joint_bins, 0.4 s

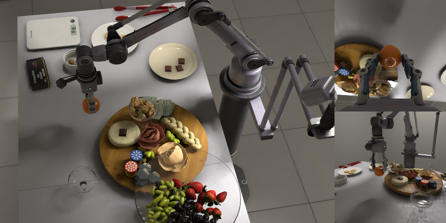R joints -2 41 119 0 90 -3, 555 20 902, 0 1 -100, 9 -100 -1, 58. Camera 538 1040 2256, -14 -56 -81, -98 18 5

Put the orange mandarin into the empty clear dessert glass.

97 146 112 128 128 159 135
